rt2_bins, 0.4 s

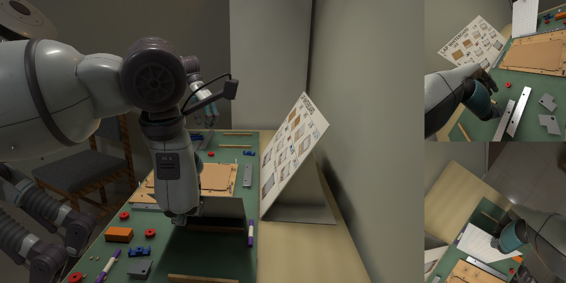R 816 -419 966, -1 74 -67, 0 -67 -74, 0, tips 21 51 152, 29 67 154, 6 68 154. L 703 262 908, 0 0 -100, -77 64 0, 40, tips 21 -28 153, 30 -88 154, 5 -88 154. Base. Camera 933 -871 1242, -16 93 -34, 99 16 -4

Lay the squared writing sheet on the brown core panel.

0 128 133 170 123 128 132 255 128 128 128 128 128 128 128 128 128 128 128 128 128 128 128 168 128 128 128 128 128 128 128 128 128 128 128 128
